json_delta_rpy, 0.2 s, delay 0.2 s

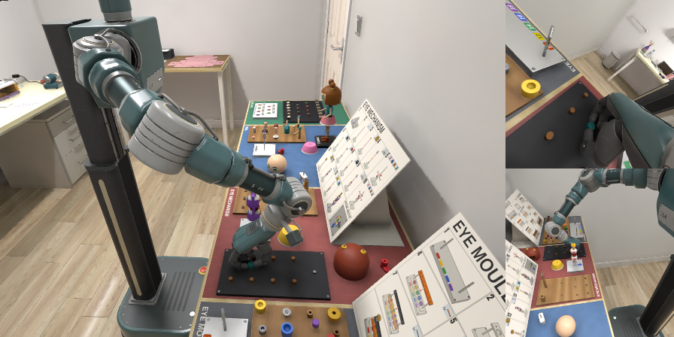R 404 -333 -5, 0 0 -100, -98 -21 0, 4, tips 18 33 105, 19 59 107, 6 44 72, -10 40 64, -21 39 58. Base. Camera 473 -872 615, -8 85 -52, 100 8 -4

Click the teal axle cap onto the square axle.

{"arm": {"position": {"x": -0.1, "y": 0.3, "z": -1.2}, "grip": 0.02, "middle": {"middle_x": 0.0, "middle_y": 0.0, "middle_z": -1.0}, "ring": {"ring_x": 0.1, "ring_y": 0.9, "ring_z": -0.7}, "little": {"little_x": -0.4, "little_y": 1.1, "little_z": -1.6}}}
